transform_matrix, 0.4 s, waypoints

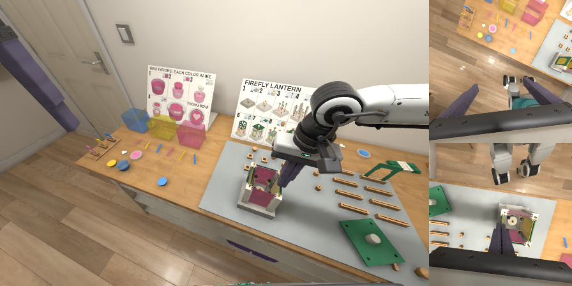R 360 -215 155, 0 0 -100, 38 93 -1, 1. L 331 290 403, 0 0 -100, 18 -98 0, 128. Base. Camera 151 -3 542, 70 -3 -72, -4 -100 0
right matrix: -0.927 0.375 -0.003 0.360 0.375 0.927 -0.004 -0.215 0.002 -0.005 -1.000 0.155; gripper: 0.001
left matrix: 0.983 0.183 -0.003 0.331 0.183 -0.983 0.002 0.290 -0.003 -0.002 -1.000 0.403; gripper: 0.128
base: 0.000 0.000 0.000

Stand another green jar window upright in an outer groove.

right matrix: -0.927 0.375 -0.003 0.360 0.375 0.927 -0.004 -0.215 0.001 -0.005 -1.000 0.155; gripper: 0.018
